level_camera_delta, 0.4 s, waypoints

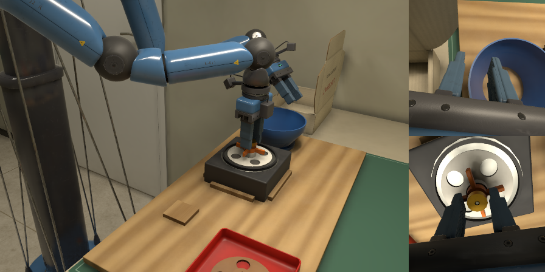R 129 432 824, 0 100 0, 62 0 78, 36. L 291 409 1077, 54 67 -51, -69 0 -73, 35. Base. Camera 557, 1 46 89, 100 -2 0

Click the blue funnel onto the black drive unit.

R500500500500397500500 B500500500
